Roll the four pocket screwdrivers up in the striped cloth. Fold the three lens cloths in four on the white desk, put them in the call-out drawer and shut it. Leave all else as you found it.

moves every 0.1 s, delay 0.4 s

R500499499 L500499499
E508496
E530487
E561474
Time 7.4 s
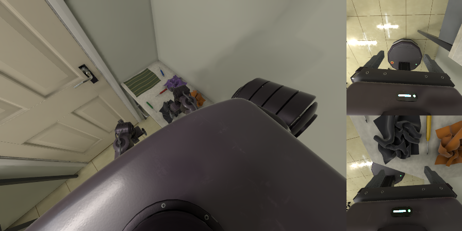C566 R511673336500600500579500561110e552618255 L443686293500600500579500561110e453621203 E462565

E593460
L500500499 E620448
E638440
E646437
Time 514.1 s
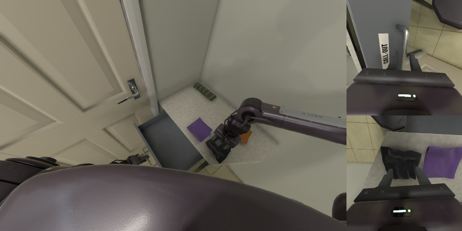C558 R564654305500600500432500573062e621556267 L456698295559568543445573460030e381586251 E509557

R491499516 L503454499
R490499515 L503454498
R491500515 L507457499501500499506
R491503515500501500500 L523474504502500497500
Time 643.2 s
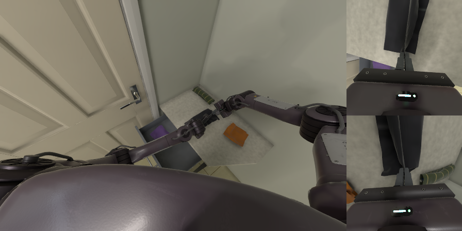C558 R574675368476591532444460572002e602566285 L532673333506592538565525429002e447618272 E509557

R503499495499500499500 L502500495500500501500
R506499492497501498500 L504501492500500502500
R507499491497501497500 L505501492500501502500
R507500490497501497500 L505501492500501502500
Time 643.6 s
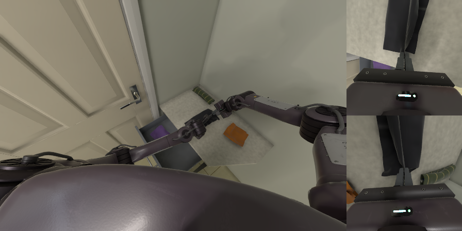C558 R574675368476592532444460572002e602567284 L532674333505592538565526429002e447618273 E509557

R507500490496501497500 L505501492500500502500
R506499492496501497500 L505501492500500502500
R503501496496500497500 L501502496501500502500
R499504500497500497500 L498504499
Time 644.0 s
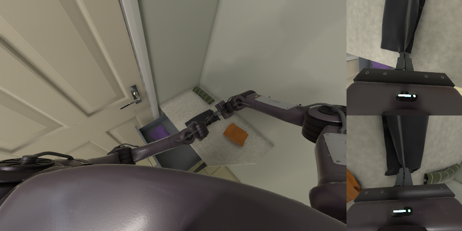C558 R577675365479593529443464574002e602566284 L534674331503592538564528428002e449617274 E509557

R497505501497500497500 L497505501501499501500
R498504501496500497500 L497504501501499501500
R498504501496500497500 L498504501501500501500
R497503501497500497500 L497504501501500501500
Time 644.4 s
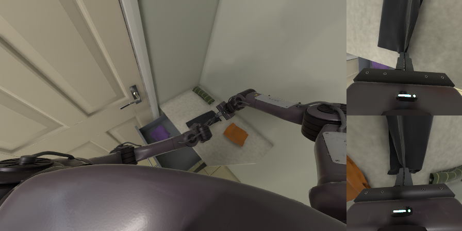C558 R579676363483596523442471576002e601565285 L536675329500592539563530429002e451617275 E509557

R498501500
hold
R500500499
hold
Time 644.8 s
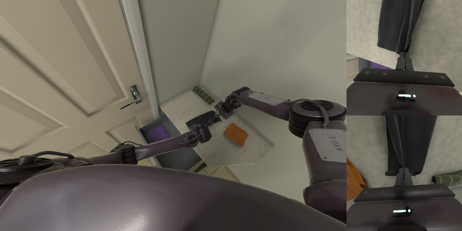C558 R578679364486598518441478578002e595566289 L535678329499591541563532430002e451616276 E509557

hold
R500500498500500499510 L499499499500500500507
R500500497500500499512 L499498499500500500513
R501500497
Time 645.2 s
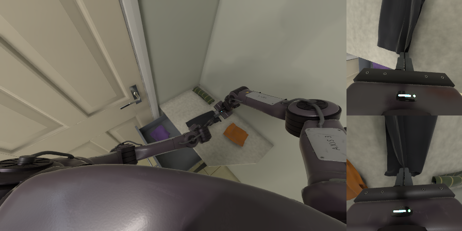C558 R578679364487598517441479578002e594567290 L535678330498591541563533430002e451616277 E509557

R501500497500501500520 L499498499500500500520
R500500496 L499497499
R500499496500500500512 L499497499
R501498495 L500498497
R502498494 L502498495
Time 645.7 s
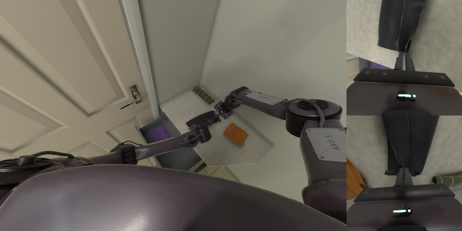C558 R579679364488598517441479578002e594567290 L535678330498591541563533430014e451616277 E509557

R502496495 L504496493
R501493496 L504494491
R501491496 L503494491
R500490495500500500506 L503493491500500499509
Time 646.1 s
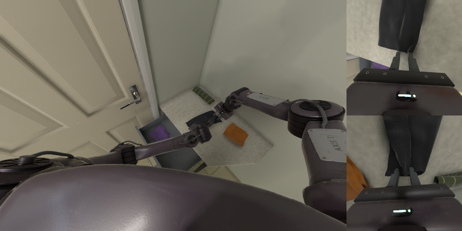C558 R579679362488598517441479578028e595567289 L535677329498591541563533430022e451616276 E509557

R496484495498500499500 L500488491500504496500
R492478494497501498512 L496482490499507492518
R488475493497501497500 L494479490499509491500
R489477493496501497500 L495480491499508491500
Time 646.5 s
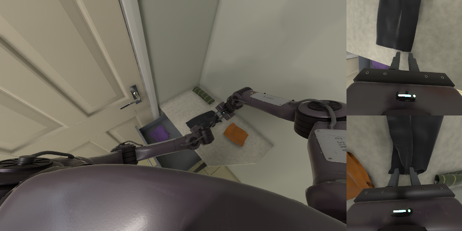C558 R580677361488598517441479578028e598565288 L537675326498591541563533430022e452616276 E509557

R494485495 L497487495500505494500
R498495498 L499496498500502498500
hold
hold
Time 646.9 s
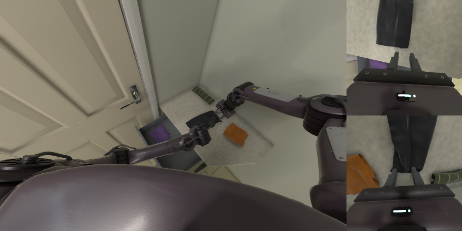C558 R578669359490599514442483580040e600559287 L537668322511591540559526424037e444618272 E509557

hold
hold
hold
hold
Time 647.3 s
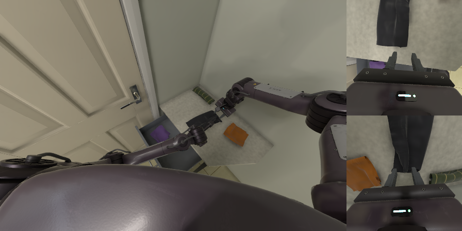C558 R577665358492599511442486580040e600557288 L536666321518591538557522421040e441619269 E509557

hold
R498499500
hold
hold
